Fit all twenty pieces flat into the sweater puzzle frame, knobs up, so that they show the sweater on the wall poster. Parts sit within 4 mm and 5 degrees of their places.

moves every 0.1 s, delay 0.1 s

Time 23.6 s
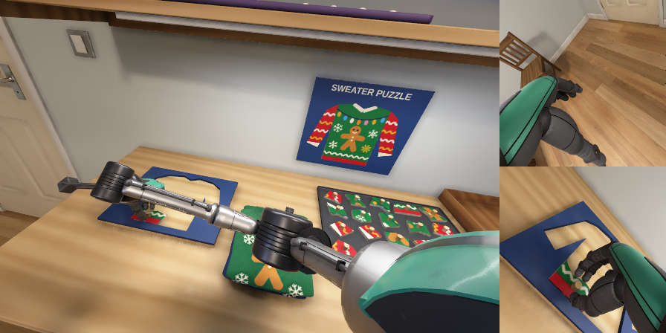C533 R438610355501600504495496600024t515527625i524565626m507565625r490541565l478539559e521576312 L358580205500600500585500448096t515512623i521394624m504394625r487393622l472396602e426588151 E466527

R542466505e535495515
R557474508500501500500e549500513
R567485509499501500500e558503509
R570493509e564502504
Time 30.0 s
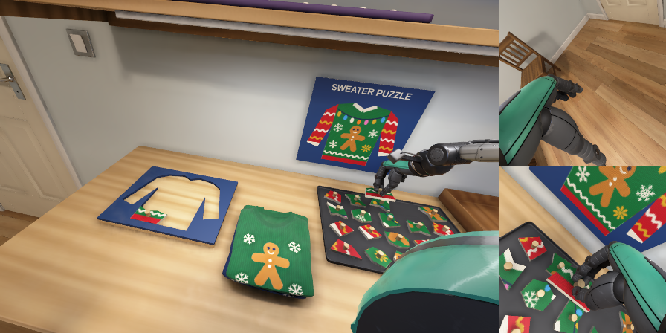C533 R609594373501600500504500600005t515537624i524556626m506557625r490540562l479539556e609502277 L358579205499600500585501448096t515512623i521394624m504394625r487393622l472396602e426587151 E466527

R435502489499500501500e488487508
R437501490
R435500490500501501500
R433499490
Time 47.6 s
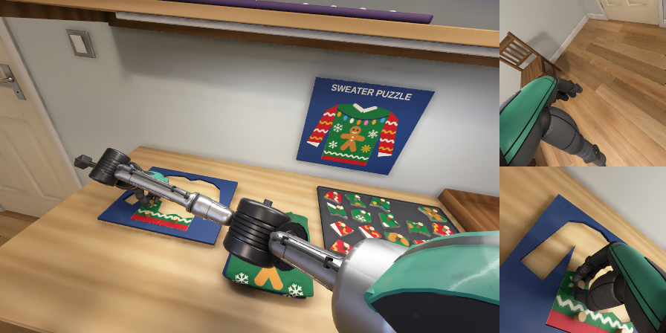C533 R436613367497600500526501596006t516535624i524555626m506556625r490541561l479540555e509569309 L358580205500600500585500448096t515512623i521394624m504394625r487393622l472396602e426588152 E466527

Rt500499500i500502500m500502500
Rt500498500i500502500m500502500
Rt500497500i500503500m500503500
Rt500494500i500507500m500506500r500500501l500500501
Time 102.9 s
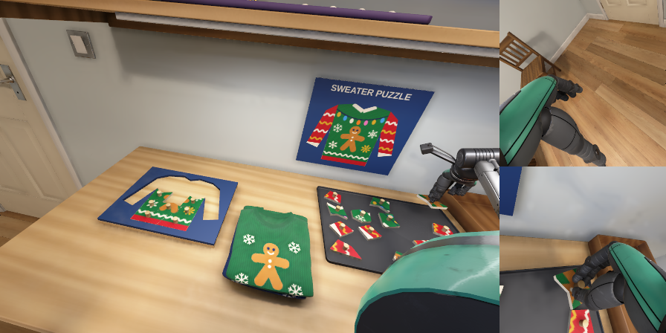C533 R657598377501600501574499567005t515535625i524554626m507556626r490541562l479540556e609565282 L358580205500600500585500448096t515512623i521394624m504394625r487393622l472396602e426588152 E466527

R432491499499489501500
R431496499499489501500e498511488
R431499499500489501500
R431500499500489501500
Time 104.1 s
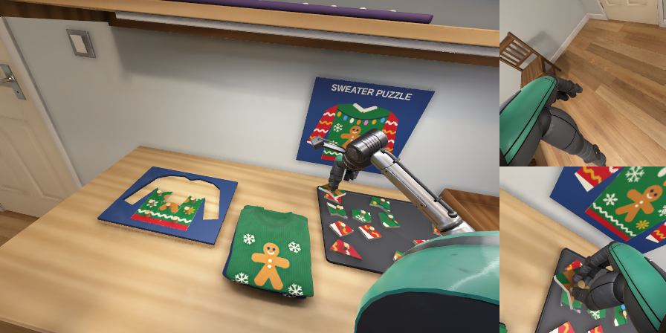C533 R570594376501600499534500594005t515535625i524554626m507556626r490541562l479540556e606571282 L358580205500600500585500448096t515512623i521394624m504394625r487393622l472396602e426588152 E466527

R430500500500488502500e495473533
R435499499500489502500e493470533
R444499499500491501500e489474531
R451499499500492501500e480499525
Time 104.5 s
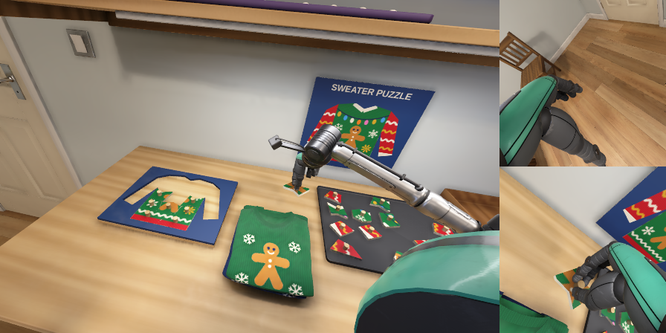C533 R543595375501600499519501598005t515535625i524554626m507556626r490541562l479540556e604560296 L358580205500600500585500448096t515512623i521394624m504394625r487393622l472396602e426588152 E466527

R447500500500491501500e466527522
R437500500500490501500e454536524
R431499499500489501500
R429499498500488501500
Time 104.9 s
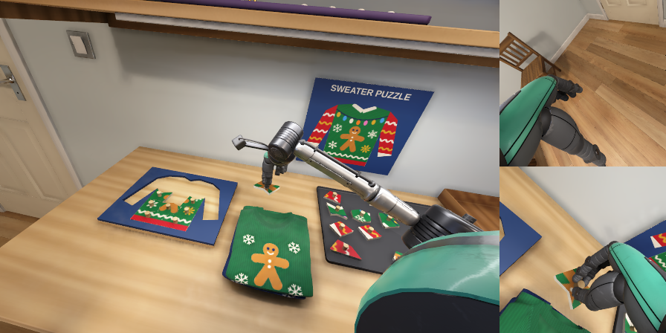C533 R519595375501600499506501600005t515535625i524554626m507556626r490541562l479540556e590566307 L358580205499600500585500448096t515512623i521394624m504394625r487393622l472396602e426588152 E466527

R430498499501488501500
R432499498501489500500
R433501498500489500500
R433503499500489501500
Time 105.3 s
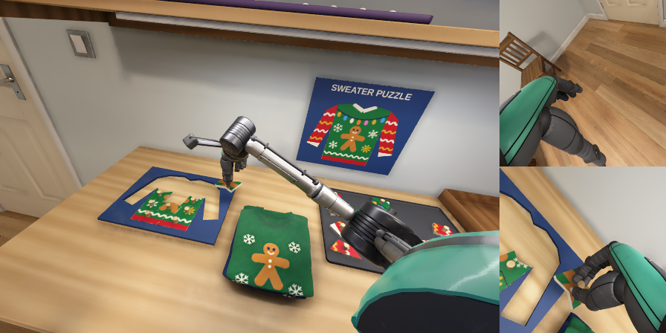C533 R489594375501600499489501599005t515535625i524554626m507556626r490541562l479540556e567574315 L358580205500600500585500448096t515512623i521394624m504394625r487393622l472396602e426588152 E466527

R434506499501490501500
R437509499501490501500
R447514499500491501500
R460519500500494501500
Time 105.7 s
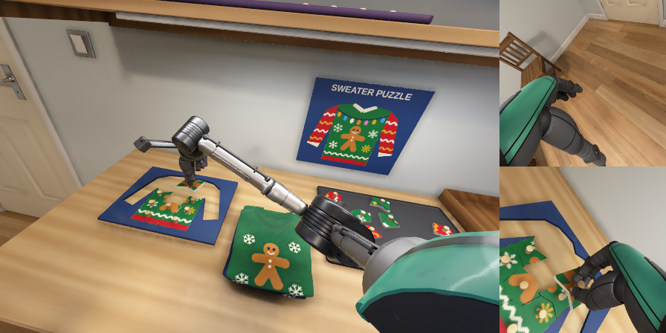C533 R461597374501600499474502596005t515535625i524554626m507556626r490541562l479540556e544574318 L358580205500600500585500448096t515512623i521394624m504394625r487393622l472396602e426588152 E466527

R476522500501496501500
R489521500
R498515501
hold
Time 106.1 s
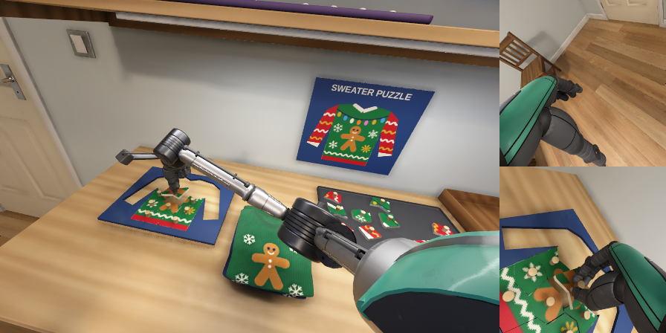C533 R452606374501600499469501595005t515535625i524554626m507556626r490541562l479540556e535575317 L358580205500600500585500448096t515512623i521394624m504394625r487393622l472396602e426588152 E466527

hold
hold
R501505500502499500500
R500509500504498500500
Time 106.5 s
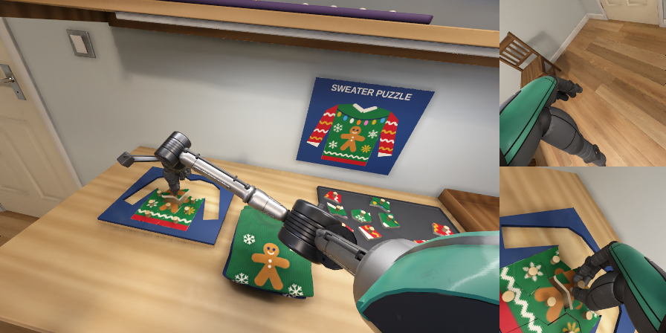C533 R452606375501600500469501595005t515535625i524554626m507556626r490541562l479540556e535576316 L358580205500600500585500448096t515512623i521394624m504394625r487393622l472396602e426588152 E466527

R500510500e505502500
R500508500
R500506501
R500505500
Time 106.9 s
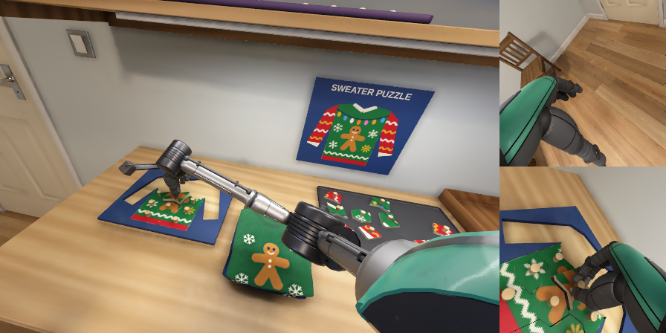C533 R452610375501600503467498594005t515535625i524554626m507556626r490541562l479540556e537577316 L358580205500600500585500448096t515512623i521394624m504394625r487393622l472396602e426588152 E466527

R500504499
R500504499
R500504500
R500504500
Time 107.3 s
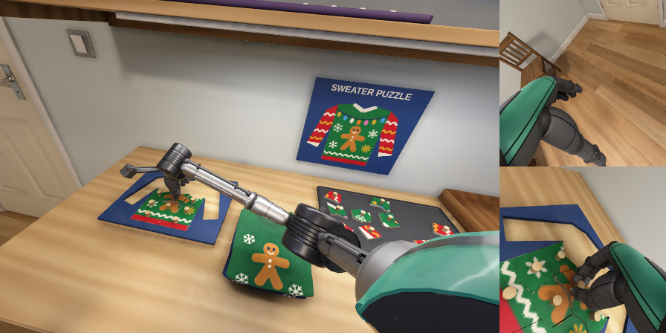C533 R452612375501600503467498594005t515535625i524554626m507556626r490541562l479540556e537577315 L358580205500600500585500448096t515512623i521394624m504394625r487393622l472396602e426588152 E466527

R500503499
R500502498
hold
hold
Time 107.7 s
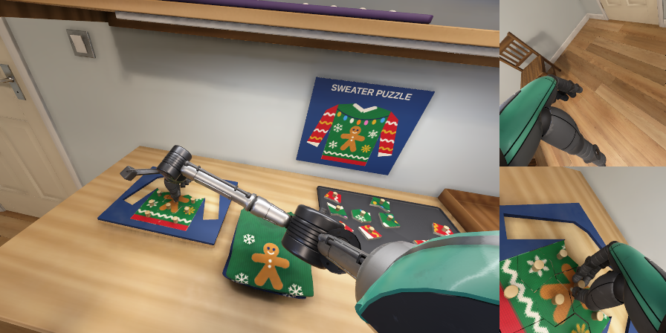C533 R452613374501600503467498594005t515536625i524554626m507556626r490541562l479540556e537578315 L358580205500600500585500448096t515512623i521394624m504394625r487393622l472396602e426588152 E466527

Rt501504499
hold
Rt501503499i500499499m500498499
Rt500501500i500499500m500499500
Rt500499500i500501500m500501500
Rt500498500i500501500m500501500
Rt500497500i500502500m500502500
Rt500496500i500503500m500503500
Rt500493500i500507500m500506500r500500501
Rt500490500i500509499m500507499r500500502l500500502
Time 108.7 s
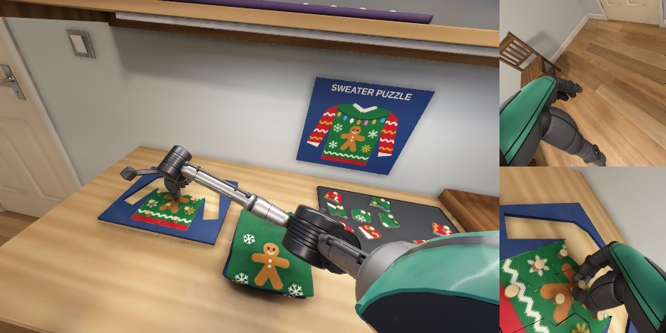C533 R452613374501600503467498594009t515535624i524557626m507559626r490541562l479540556e537578315 L358580205500600500585500448096t515512623i521394624m504394625r487393622l472396602e426588152 E466527

Rt500489501i500507500
Rm500502500r500500502
R500498500t500494500i500501500r500500502l500499501
R501488500t500494500
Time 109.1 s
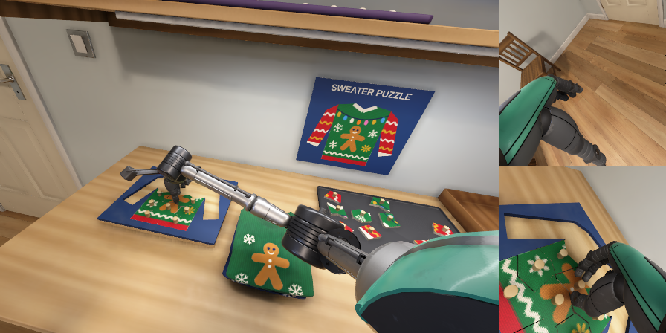C533 R452614374501600503467498594023t515528624i524565626m507566625r490541564l479540558e537578315 L358580205500600500585500448096t515512623i521394624m504394625r487393622l472396602e426588152 E466527

R504476499t501497500r500499501l500499501
R517466498500502500500t500504500
R533464496500504500500t500505500l500500501
R551470494500505500500t500505500r499500501
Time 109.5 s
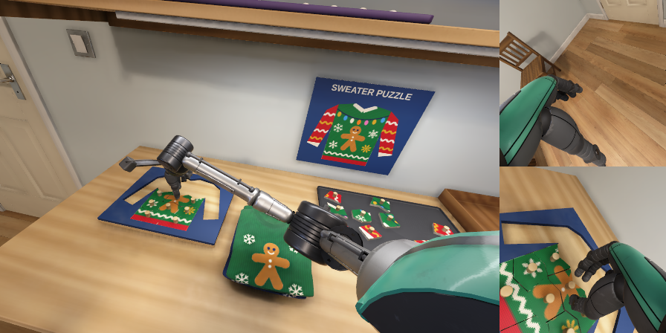C533 R455605374501600503468498595027t515523624i524565625m507565626r491540565l479539559e539576317 L358580205500600500585500448096t515512623i521394624m504394625r487393622l472396602e427588152 E466527

R563480492499506500500
R570489492499507500500e560497495
R571494492499508500500e564493490
R572498491499508500500e565488485
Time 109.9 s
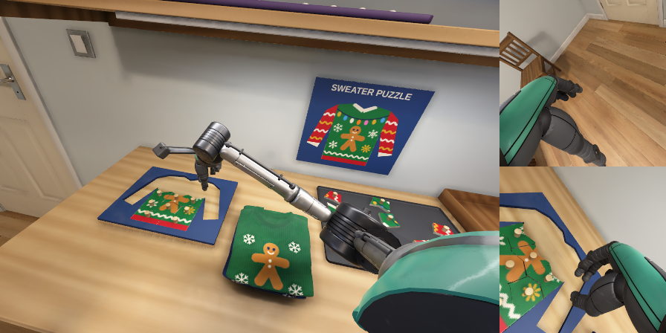C533 R479595371500600503476497597022t515528624i524565625m507565626r490540566l478539560e560576316 L358580205500600500585500448096t515512623i521394624m504394625r487393622l472396602e426588152 E466527

R571500491498507500500
R567501492498507499500
R562500493499506499500
R551500494499505500500e550451479
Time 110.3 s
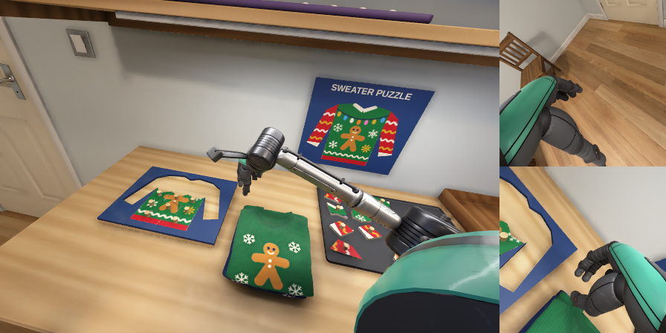C533 R508595367500600502487498599022t515528624i524565625m507565626r490540566l478539560e588568308 L358580205500600500585500448096t515512623i521394624m504394625r487393622l472396602e426588152 E466527

R536499495499504500500e535452485
R525499496499503499500e520468489
R520500497499502499500e513496486
R522500497500502500500e509518480
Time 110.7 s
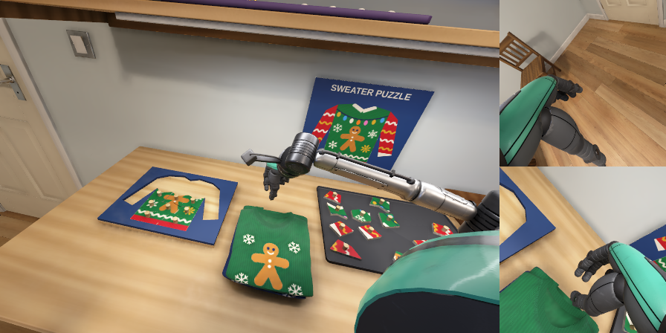C533 R524595364500600502492498600022t515528624i524565625m507565626r490540566l478539560e604551300 L358580205500600500585501448096t515512623i521394624m504394625r487393622l472396602e426588152 E466527

R524500497500502500500e506526478
R530500497500503499500
R546500495500505499500e504541459
R563501491499507500500
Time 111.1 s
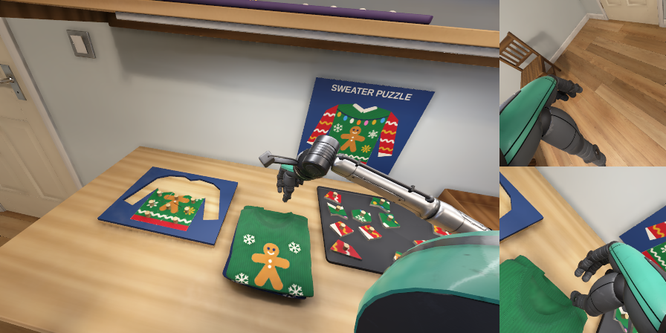C533 R535595363500600501496499600022t515528624i524565625m507565626r490540566l478539560e607561290 L358580205500600500585500448096t515512623i521394624m504394625r487393622l472396602e426588152 E466527

R572501489499508500500
R573501490499508499500
R571502490499507499500
R569505491499507499500
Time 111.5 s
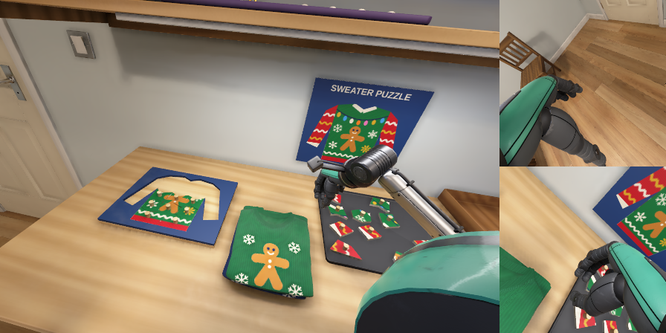C533 R563595359499600501506499600022t515528624i524565625m507565626r490540566l478539560e607576268 L358580205500600500585500448096t515512623i521394624m504394625r487393622l472396602e426588152 E466527

R567508491500507499500
R561512492500506499500
R550518493500505499500e498502479
R536521495499504500500
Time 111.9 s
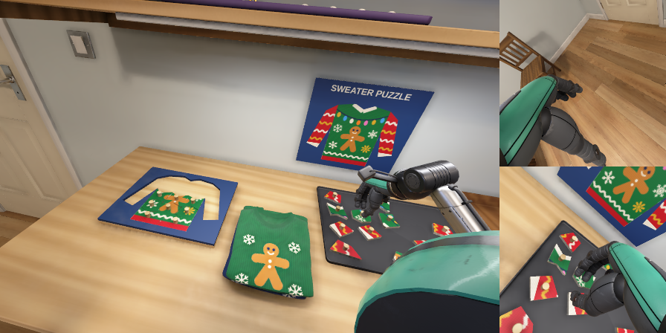C533 R592598355500600500516500599022t515528624i524565625m507565626r490540566l478539560e606580253 L358580205500600500585500448096t515512623i521394624m504394625r487393622l472396602e426588152 E466527

R520521497
R508517500
R501510500501501499500
hold
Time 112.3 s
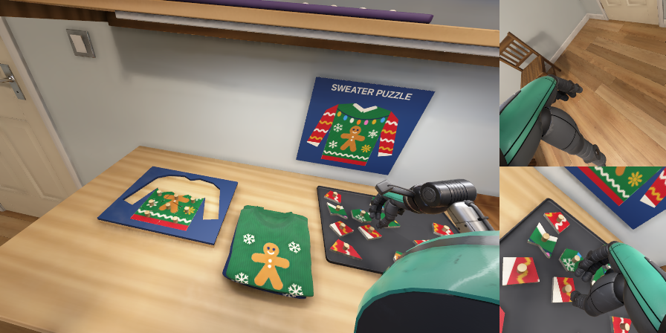C533 R602606353499600499519501598022t515528624i524565625m507565626r490540566l478539560e605581248 L358580205500600500585500448096t515512623i521394624m504394625r487393622l472396602e426588152 E466527

R499499500500500500500
hold
hold
R499503499
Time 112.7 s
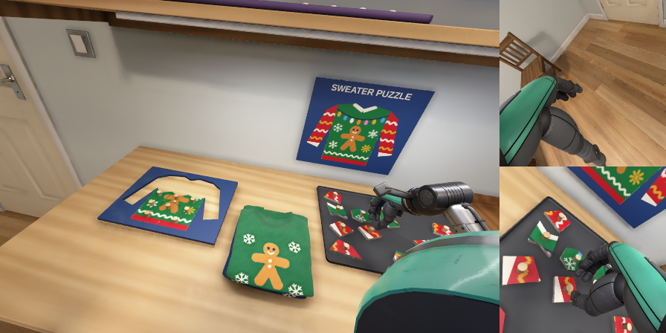C533 R602607353500600500520500598022t515528624i524565625m507565626r490540566l478539560e605581248 L358580205500600500585500448096t515512623i521394624m504394625r487393622l472396602e426588152 E466527

R497506498
R497508498
R498509499
R499511500
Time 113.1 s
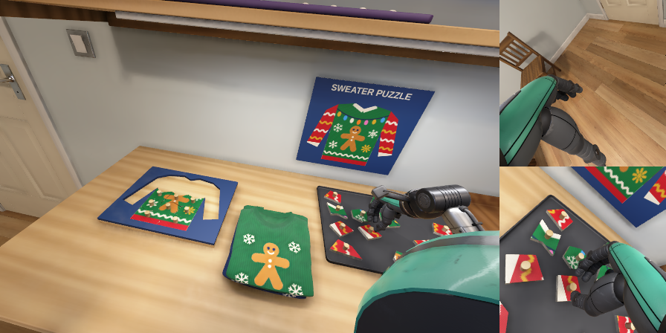C533 R601608353500600500520500598022t515528624i524565625m507565626r490540566l478539560e604582247 L358580205500600500585500448096t515512623i521394624m504394625r487393622l472396602e426588152 E466527

R500511500t500502500i500498500m500497500
R500508500t500501500i500499500m500498499
R500506500t500503500i500499500m500498499r500500498l501500498
Rt500503500i500496500m500495500r501500500l501500500
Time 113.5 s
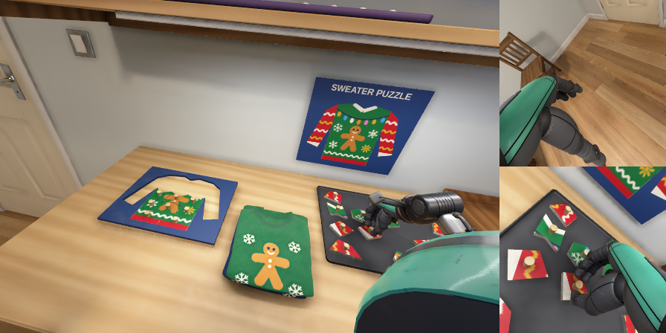C533 R601613353500600500520500598020t515530624i524564625m507563625r490540566l478539560e603583246 L358580205500600500585500448096t515512623i521394624m504394625r487393622l472396602e426588152 E466527

Rt500504500
Rt500504500i500495500r500500501l500500501
Rt500504500i500495500m500495500
Rt500503500i500495500m500494500
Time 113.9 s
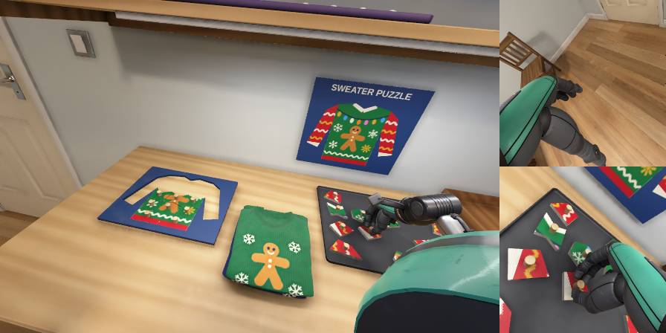C533 R601614353500600500520500598012t515533624i524560625m507559625r491540566l479539560e603583246 L358580205500600500585500448096t515512623i521394624m504394625r487393622l472396602e426588152 E466527

Rt500504500i500495500
Rt499499500i500495500m500500499
hold
Rt500505498i499499499m499496498r500500499l500500499
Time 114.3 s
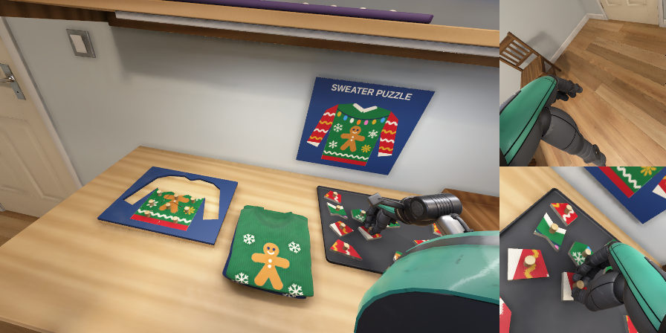C533 R601614353500600500520500598007t515534625i524555626m507556626r490540566l479539560e603583246 L358580205500600500585500448096t515512623i521394624m504394625r487393622l472396602e426588152 E466527

R500498500r500500497l500500498
R500488500l500500497
R498476500r500500497
R488467501500498500500r500501498
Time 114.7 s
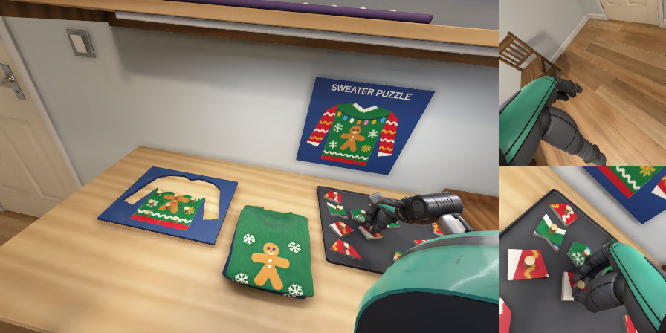C533 R601612353500600500520500598005t515535624i524555625m506555625r490540564l478539558e603583246 L358580205500600500585500448096t515512623i521394624m504394625r487393622l472396602e426588152 E466527

R474463503500496500500l501501499
R457469505500495500500e508491521
R443478507500493500500
R436487508500491500500
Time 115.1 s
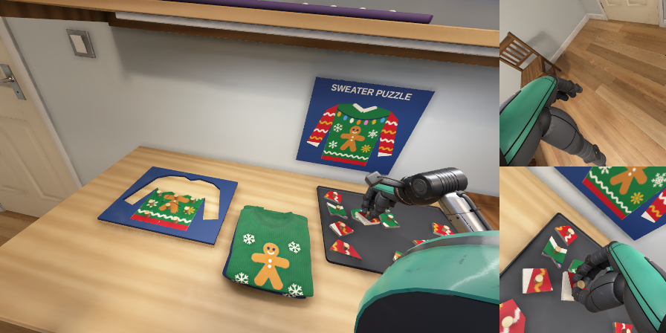C533 R590598354500600500515500599005t515535624i524555625m506555625r490541562l479540556e606580252 L358580205500600500585501448096t515512623i521394624m504394625r487393622l472396602e426588152 E466527

R434492508500491500500
R434496508500491500500
R434498507500491501500e502484542
R433499507500491501500e501478546
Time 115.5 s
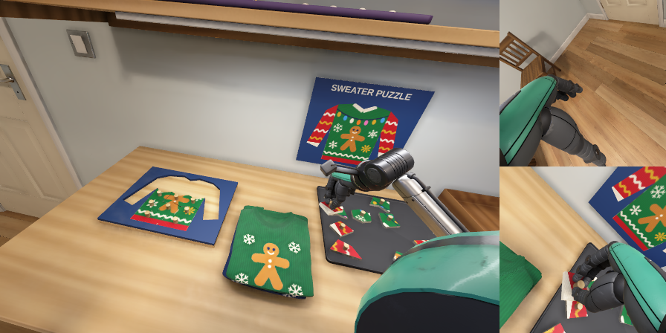C533 R563595357501600500502500600005t515535624i524555625m506555625r490541562l479540556e607577267 L358580205500600500585500448096t515512623i521394624m504394625r487393622l472396602e426588152 E466527

R434499507500491501500
R440498507500492501500
R446499506500493501500
R451499505500493501500
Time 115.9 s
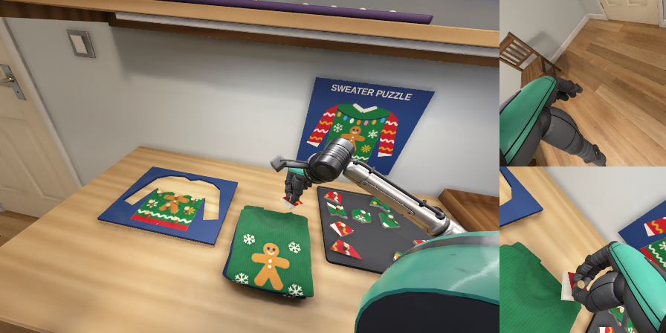C533 R536595360501600500490500599005t515535624i524555625m506555625r490541562l479540556e607565288 L358580205500600500585500448096t515512623i521394624m504394625r487393622l472396602e426588152 E466527

R463499504500495502500
R473499504500497502500t499503500e485498519
R474500504500497502500e479528513
R472500504500496501500e475533512
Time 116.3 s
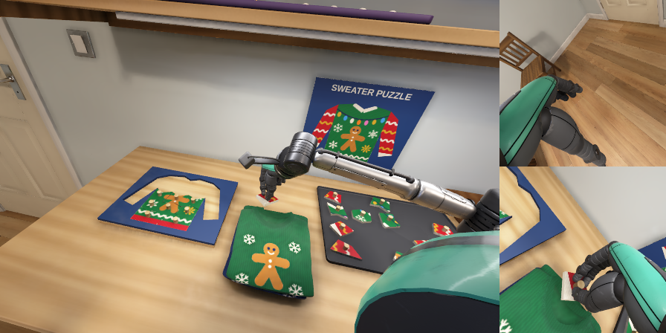C533 R520595362501600499483501599005t515535624i524555625m506555625r490541562l479540556e602553302 L358580205500600500585500448096t515512623i521394624m504394625r487393622l472396602e427588152 E466527

R468500504500495500500e470532513
R453499505501494500500
R439499505501492501500
R433498506501491501500
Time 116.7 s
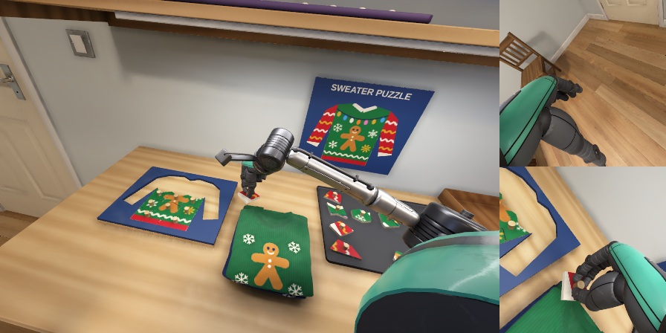C533 R505595364500600499477501597006t515535625i524555625m506555625r490541562l479540556e587568309 L358580205499600500585501448096t515512623i521394624m504394625r487393622l472396602e426588152 E466527

R433499506500491500500
R433499506500491500500
R434499507501491501500
R434500507501491501500
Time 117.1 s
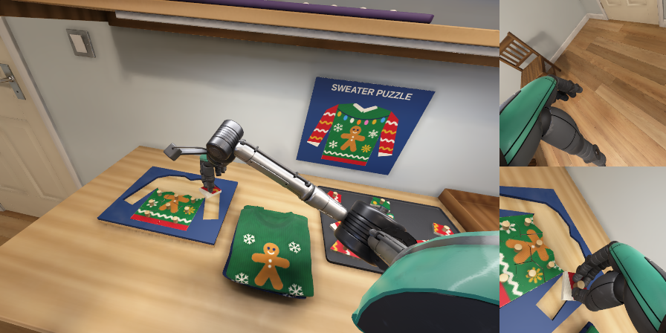C533 R476594367501600499464501593006t515535625i524555625m506555625r490541562l479540556e560575317 L358580205500600500585500448096t515512623i521394624m504394625r487393622l472396602e426588151 E466527

R434501507501491501500
R434502507501492501500
R436504507501492501500
R438508506500492501500e448479494
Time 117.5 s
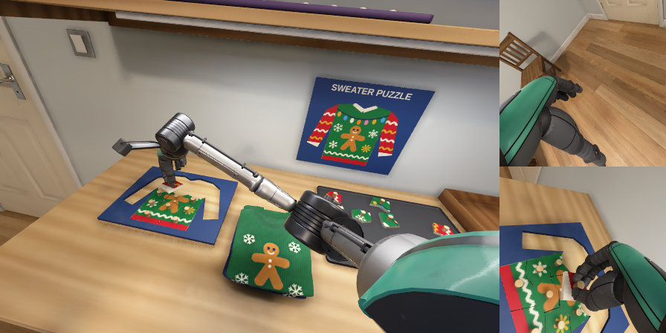C533 R448595370501600499452501588006t515535625i524555625m506555625r490541562l479540556e535571319 L358580205500600500585500448096t515512623i521394624m504394625r487393622l472396602e426588152 E466527

R444513505501493501500e453477492
R456517505501495501500
R470521504501496502500t499504499
R484521503
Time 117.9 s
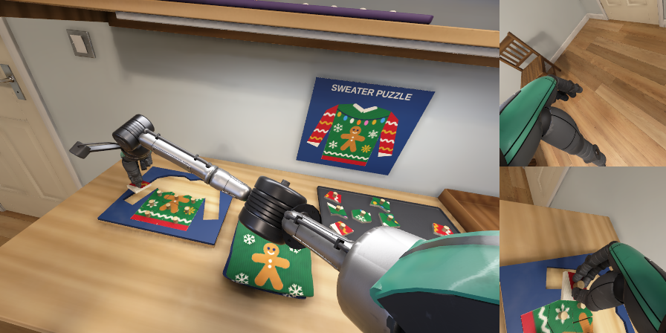C533 R425600373502600499443501582006t515535625i524555625m506555625r490541562l479540556e514562315 L358580205500600500585500448096t515512623i521394624m504394625r487393622l472396602e427588152 E466527

R494518502
R500510502500500501500
R501504501
hold
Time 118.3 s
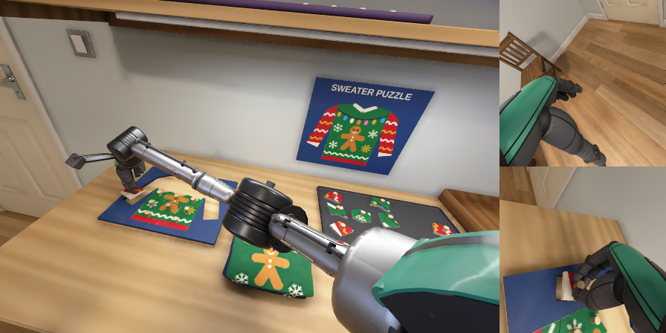C533 R420606373500600500441500581006t515535625i524555625m506555626r490541562l479540556e509561313 L358580205500600500585500448096t515512623i521394624m504394625r487393622l472396602e426588152 E466527

hold
R499505500502497499500
R499509500503494498500
R499510500
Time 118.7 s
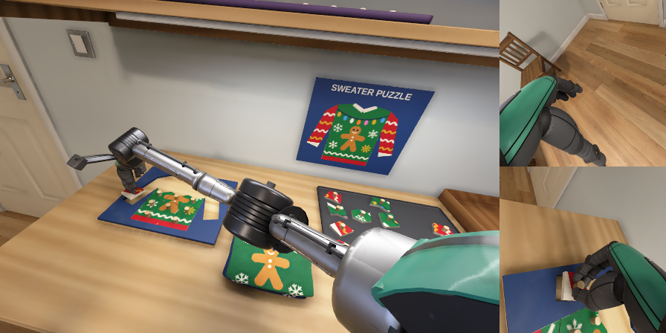C533 R420607374500600501440499580006t515535625i524555625m506555626r490541562l479540556e509562312 L358580205500600500585500448096t515512623i521394624m504394625r487393622l472396602e426588152 E466527

R500507500
R500505500
R500504500
R500504500
